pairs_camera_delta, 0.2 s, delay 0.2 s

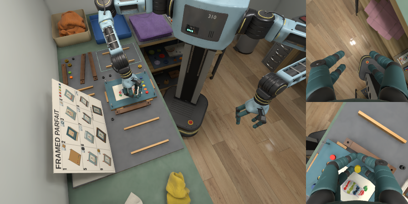R -95 -40 943, 27 69 67, -61 66 -43, 0, tips 19 -7 130, 19 6 130, -19 17 131, -19 -14 131. L 430 87 782, -5 69 72, -97 -22 14, 56, tips 19 36 131, 19 -36 131, -19 -36 131, -19 36 131. Base. Camera 1636, -1 -54 -84

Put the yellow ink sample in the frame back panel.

R: position x=+39 y=-80 z=+68 rotation rx=+0.6 ry=-18.3 rz=-28.8 thumb thumb_x=+0 thumb_y=+2 thumb_z=-1 index index_x=+0 index_y=-3 index_z=-2 middle middle_x=+0 middle_y=-6 middle_z=-2 ring ring_x=+0 ring_y=+7 ring_z=-2 | L: position x=+0 y=+0 z=+0 grip=+1 thumb thumb_x=+0 thumb_y=+1 thumb_z=+0 index index_x=+0 index_y=+0 index_z=+0 middle middle_x=+0 middle_y=+0 middle_z=+0 ring ring_x=+0 ring_y=+0 ring_z=-1
